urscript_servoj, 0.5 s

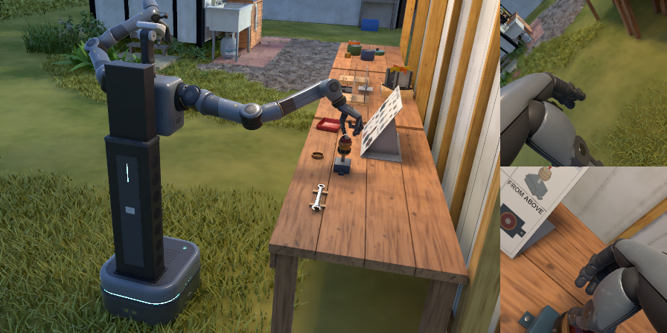R joints -35 77 60 64 51 -78 30, 185 -900 1018, -1 0 -100, 18 -98 0, 27, tips 17 25 124, 25 68 125, 6 68 124, -13 40 67. L joints 97 72 -50 102 86 -98 52, 581 191 1248, -1 -1 -100, -100 -1 1, 96, tips 17 13 122, 29 -106 123, 6 -107 125, -18 -107 121. Torso joints 569. Base. Camera -1847 -1060 1719, 88 26 -41, 30 -95 4
servoj([-0.6022, 1.3402, 1.0498, 1.1172, 0.8831, -1.3594, 0.5191]) # right
rq_move(183) # right
set_thumb([0.017, 0.025, 0.124]) # right
set_index([0.025, 0.068, 0.125]) # right
set_middle([0.006, 0.068, 0.124]) # right
set_ring([-0.013, 0.040, 0.067]) # right
servoj([1.6919, 1.2496, -0.8648, 1.7740, 1.4951, -1.7135, 0.9146]) # left
rq_move(0) # left
set_thumb([0.017, 0.013, 0.122]) # left
set_index([0.029, -0.106, 0.123]) # left
set_middle([0.006, -0.107, 0.125]) # left
set_ring([-0.018, -0.107, 0.121]) # left
set_torso([0.569])
set_base([0.000, 0.000, 0.0000])

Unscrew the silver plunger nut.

servoj([-0.6985, 1.2294, 1.1805, 1.2610, 0.8550, -1.4062, 0.5153]) # right
rq_move(184) # right
set_ring([-0.014, 0.040, 0.067]) # right
servoj([1.7065, 1.2103, -0.8767, 1.7412, 1.4857, -1.7139, 0.9044]) # left
set_torso([0.568])
set_base([0.000, 0.000, -0.0087])
